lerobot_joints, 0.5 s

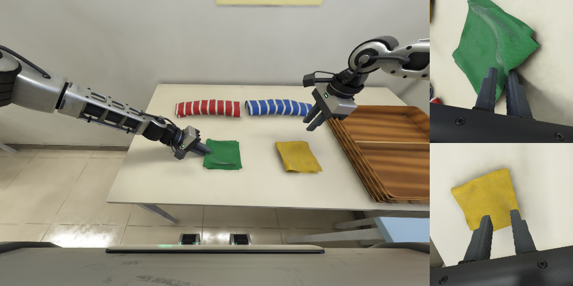R joints 110 62 -121 102 -79 72 -53, 437 -309 151, 0 9 -100, 100 -4 0, 25. L joints 94 29 -140 99 4 10 -12, 411 37 24, 6 -70 -71, -20 69 -69, 14. Torso joints 432. Base. Head 0 54. Camera 113 0 495, 58 0 -81, 0 -100 0
{"right_j1.pos": 110.3, "right_j2.pos": 61.8, "right_j3.pos": -121.3, "right_j4.pos": 101.5, "right_j5.pos": -78.9, "right_j6.pos": 72.0, "right_j7.pos": -53.0, "right_grip.pos": 23, "left_j1.pos": 93.9, "left_j2.pos": 29.1, "left_j3.pos": -140.1, "left_j4.pos": 99.2, "left_j5.pos": 3.9, "left_j6.pos": 9.9, "left_j7.pos": -11.5, "left_grip.pos": 12, "t1.pos": 432.4, "forward.pos": 0.0, "left.pos": 0.0, "turn_left.pos": 0.0, "pan.pos": 0.1, "tilt.pos": 54.4}

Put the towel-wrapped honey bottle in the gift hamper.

{"right_j1.pos": 110.3, "right_j2.pos": 61.8, "right_j3.pos": -121.3, "right_j4.pos": 101.5, "right_j5.pos": -78.9, "right_j6.pos": 72.0, "right_j7.pos": -53.0, "right_grip.pos": 23, "left_j1.pos": 93.8, "left_j2.pos": 30.6, "left_j3.pos": -139.2, "left_j4.pos": 104.4, "left_j5.pos": 11.3, "left_j6.pos": -1.2, "left_j7.pos": -3.5, "left_grip.pos": 12, "t1.pos": 432.4, "forward.pos": -0.2, "left.pos": 0.0, "turn_left.pos": 0.0, "pan.pos": 0.1, "tilt.pos": 54.4}
